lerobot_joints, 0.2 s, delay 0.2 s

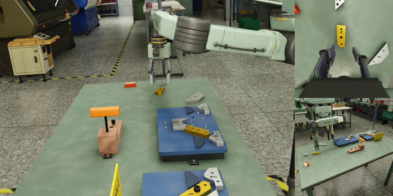R joints -28 102 85 107 -102 -91 19, 653 -218 69, 2 0 -100, -99 17 -2, 51. Torso joints 602. Base. Camera 632 1030 446, 6 -94 -34, -100 -4 -7
{"j1.pos": -27.7, "j2.pos": 102.4, "j3.pos": 85.0, "j4.pos": 107.4, "j5.pos": -102.0, "j6.pos": -90.6, "j7.pos": 19.4, "grip.pos": 43, "t1.pos": 601.6, "forward.pos": 0.0, "left.pos": 0.0, "turn_left.pos": 0.0}

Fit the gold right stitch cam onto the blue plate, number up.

{"j1.pos": -22.6, "j2.pos": 101.6, "j3.pos": 86.9, "j4.pos": 102.4, "j5.pos": -102.1, "j6.pos": -90.6, "j7.pos": 21.1, "grip.pos": 43, "t1.pos": 601.8, "forward.pos": 0.1, "left.pos": 0.0, "turn_left.pos": 0.0}
